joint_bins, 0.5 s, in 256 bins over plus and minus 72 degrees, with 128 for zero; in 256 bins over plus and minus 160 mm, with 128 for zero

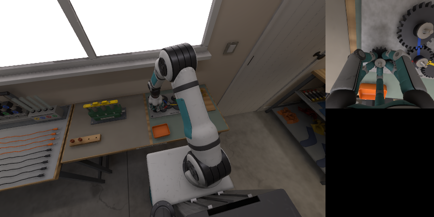R joints -12 45 104 0 31 146, 572 107 34, 0 0 -100, -71 -71 0, 29, tips 0 -22 146, 22 -7 147, 13 19 146, -13 18 147, -20 -7 146. Torso joints 772. Base. Head -12 56. Camera 13 173 854, 55 -12 -83, -21 -98 0

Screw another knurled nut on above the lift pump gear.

128 126 129 128 130 128 56 128 127 128 128 128 128 128 128 128 128 128 128 127 127 128 128 128 128 128 128 128
